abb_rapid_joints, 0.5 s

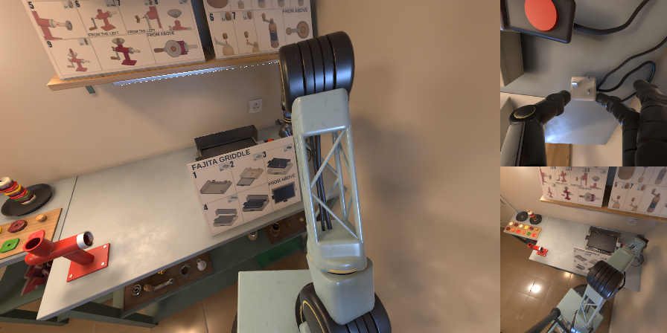R joints -18 35 -24 95 7 57 52, 738 -26 69, -7 -12 -99, 52 -85 7, 43, tips 0 -35 175, 30 96 176, 0 31 178, -30 95 176. Torso joints 411. Base. Camera 20 202 704, 69 -2 -72, -3 -100 0
MoveAbsJ [-17.8,34.6,-24.0,94.8,7.2,56.8,52.2], vmax, fine, tool0;
g_MoveTo 43.2;
Set_thumb [0.0,-35.0,175.4];
Set_index [30.3,95.8,176.0];
Set_middle [0.0,31.5,177.8];
Set_ring [-30.3,95.0,176.4];
Set_torso [411.2];
Set_base [0.0,0.0,0.0];

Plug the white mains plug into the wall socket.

MoveAbsJ [-18.1,48.7,-26.6,75.9,3.6,85.9,60.7], vmax, fine, tool0;
g_MoveTo 28.6;
Set_thumb [0.0,-28.2,173.8];
Set_index [30.3,95.4,176.2];
Set_middle [0.0,20.1,174.9];
Set_ring [-30.3,94.8,176.5];
